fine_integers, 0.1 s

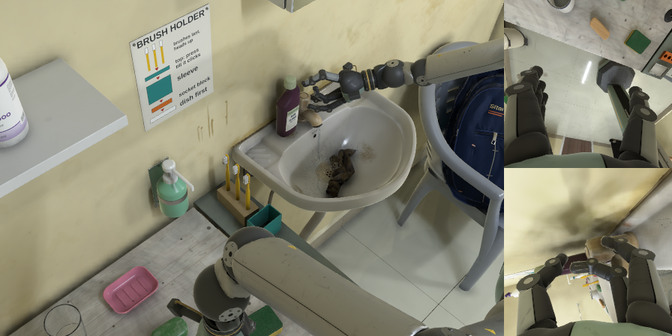R 721 -378 188, 79 53 -30, -25 -16 -95, 8, tips 0 -42 145, 23 28 147, 0 -16 121, -23 23 147. L 460 445 339, 0 0 -100, 0 -100 0, 126, tips 0 76 145, 23 -74 147, 0 -74 147, -23 -74 147. Base. Camera 233 755 1259, 34 -57 -75, -85 -53 1
72060,-37802,18811,-17022,9181,-6659,813,0,-4203,14471,2303,2829,14736,0,-1620,12090,-2303,2280,14745,45957,44514,33889,31410,-2,-27,12610,0,7574,14486,2303,-7408,14653,0,-7408,14653,-2303,-7408,14653,0,0,0

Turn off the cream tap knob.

72340,-37812,18794,-17513,7806,-5782,863,0,-4241,14471,2303,2039,14651,0,-1620,12151,-2303,2580,14600,45990,44513,33874,31407,-1,-20,12610,0,7574,14486,2303,-7410,14652,0,-7410,14652,-2303,-7410,14652,24,-3,4
